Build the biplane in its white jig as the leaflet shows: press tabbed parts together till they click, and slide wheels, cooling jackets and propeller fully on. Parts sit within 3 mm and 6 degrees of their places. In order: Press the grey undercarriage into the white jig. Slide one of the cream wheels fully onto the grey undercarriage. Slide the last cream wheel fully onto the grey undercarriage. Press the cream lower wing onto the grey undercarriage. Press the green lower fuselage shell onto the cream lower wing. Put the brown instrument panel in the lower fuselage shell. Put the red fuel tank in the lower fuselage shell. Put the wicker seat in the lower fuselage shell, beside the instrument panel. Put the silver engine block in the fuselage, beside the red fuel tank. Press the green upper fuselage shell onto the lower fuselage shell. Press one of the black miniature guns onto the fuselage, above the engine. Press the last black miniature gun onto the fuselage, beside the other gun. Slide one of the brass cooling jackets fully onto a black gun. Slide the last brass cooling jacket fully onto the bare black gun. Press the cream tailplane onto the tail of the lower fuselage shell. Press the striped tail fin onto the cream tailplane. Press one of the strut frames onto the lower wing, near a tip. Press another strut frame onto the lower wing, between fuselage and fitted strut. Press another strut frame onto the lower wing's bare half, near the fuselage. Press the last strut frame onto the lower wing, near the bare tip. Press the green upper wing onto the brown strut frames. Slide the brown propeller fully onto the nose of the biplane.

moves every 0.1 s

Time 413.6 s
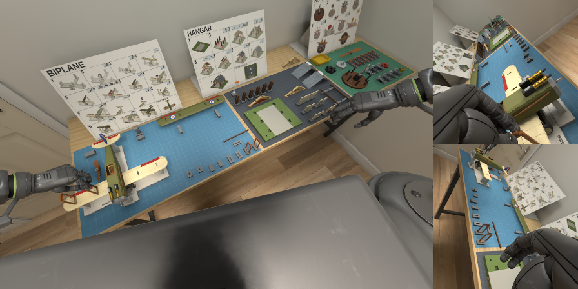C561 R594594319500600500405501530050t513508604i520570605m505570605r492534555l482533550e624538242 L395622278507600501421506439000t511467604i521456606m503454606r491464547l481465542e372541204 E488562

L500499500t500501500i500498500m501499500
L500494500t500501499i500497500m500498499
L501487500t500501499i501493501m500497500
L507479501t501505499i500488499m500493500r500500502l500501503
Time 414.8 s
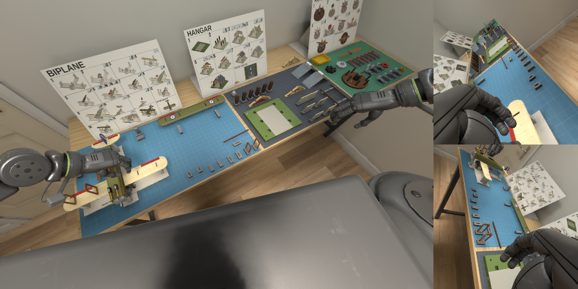C561 R594594319500600500405501530050t513508604i520570605m505570605r492534555l482533550e624538242 L427617289505600500418504442014t513474604i520447605m506447605r492466555l482466548e369551218 E488562

L576506524501502501500r500500501
L576506525501503501500
L576506525l501500501
L576507525501502501500l501501501
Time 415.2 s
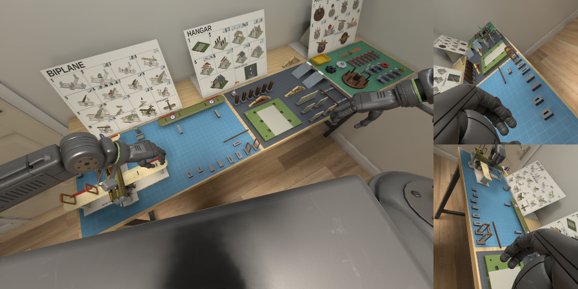C561 R594594319501600500405501530050t513508604i520570605m505570605r492534555l482533550e624538242 L452619297504600499417503445014t513474604i520447605m506447605r492466556l482467549e372568240 E488562

L576507524501502501500
L576507524501503501500e550540571
L576507524501503501500e556534567
L576507524501503501500e561528562
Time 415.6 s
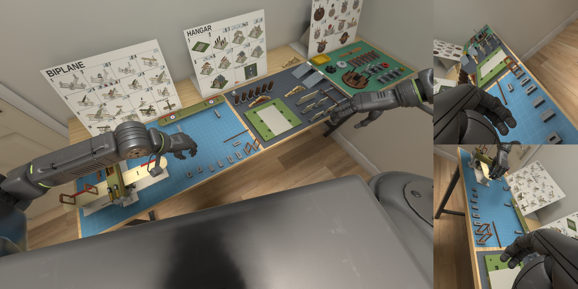C561 R594594319500600500405501530050t513508604i520570605m505570605r492534555l482533550e624538242 L476622306503600500415502447014t513474604i520447605m506447605r492466556l482467550e387581263 E488562

L576507523501503501500
L576507523501503501500
L575507523
L575507523501502501500
